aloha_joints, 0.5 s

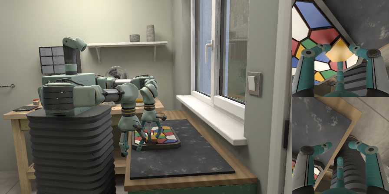R joints 100 55 -102 119 -118 101 20, 430 -266 96, 0 0 -100, -98 -21 0, 50, tips 0 -33 146, 29 16 146, -29 16 146. L joints 91 8 -95 91 -122 103 -34, 474 -37 68, 0 0 -100, 8 -100 0, 52, tips 0 34 146, 31 -18 146, -29 -17 147. Torso joints 332. Base. Camera 677 -1081 456, -20 97 -16, 98 20 -4
[1.587, 0.134, -1.654, 1.589, -2.125, 1.799, -0.598, 0.37, 0.000, 0.034, 0.146, 0.031, -0.018, 0.146, -0.029, -0.017, 0.147, 1.748, 0.954, -1.776, 2.071, -2.065, 1.771, 0.345, 0.35, 0.000, -0.033, 0.146, 0.029, 0.016, 0.146, -0.029, 0.016, 0.146, 0.332, 0.000, 0.000, 0.000]

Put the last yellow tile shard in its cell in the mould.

[1.574, 0.134, -1.660, 1.586, -2.133, 1.789, -0.594, 0.27, 0.000, 0.022, 0.143, 0.017, -0.010, 0.142, -0.015, -0.009, 0.142, 1.747, 0.953, -1.776, 2.072, -2.065, 1.770, 0.346, 0.35, 0.000, -0.033, 0.146, 0.028, 0.016, 0.146, -0.029, 0.016, 0.146, 0.332, 0.000, 0.000, 0.000]
